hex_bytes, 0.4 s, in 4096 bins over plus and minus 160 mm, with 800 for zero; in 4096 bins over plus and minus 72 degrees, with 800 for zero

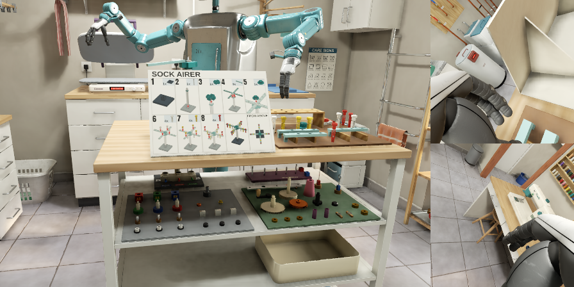R -658 -32 1927, 0 100 0, -59 0 -81, 96, tips 15 -12 123, 21 106 124, 4 106 125. L 271 148 1245, 5 100 -1, 30 0 95, 32, tips 15 -23 124, 24 -70 125, 7 -70 126. Base. Camera 1208, 1 27 96, 100 -2 0

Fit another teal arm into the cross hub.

8008008008008008000008008008008008008008008008005B167CB4C7EC8385D7AAF800800800800800800800800800800800800
